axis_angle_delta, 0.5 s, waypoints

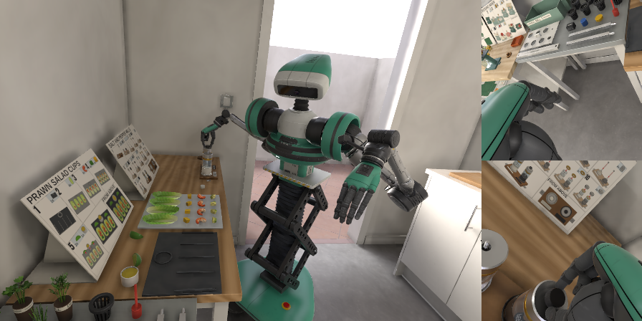R 67 -577 952, 1 0 -100, 85 -53 1, 14, tips 14 25 125, 15 63 126, 7 45 72, -10 41 63, -22 40 57. L 371 386 1064, 0 0 -100, -100 0 0, 96, tips 15 12 123, 21 -106 124, 4 -106 125, -13 -107 122, -28 -104 102. Base. Camera 1052 570 1397, -71 -62 -33, -68 73 10

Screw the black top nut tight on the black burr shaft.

right position: 0.0 0.0 0.0; gripper: 0.7; thumb: -1.7 0.6 0.0; index: 1.6 -0.4 0.0; middle: 0.0 0.0 0.0; ring: 0.0 0.0 0.0; little: 0.0 0.0 0.0
left position: 0.0 0.0 0.0
base: 0.0 0.0 0.0
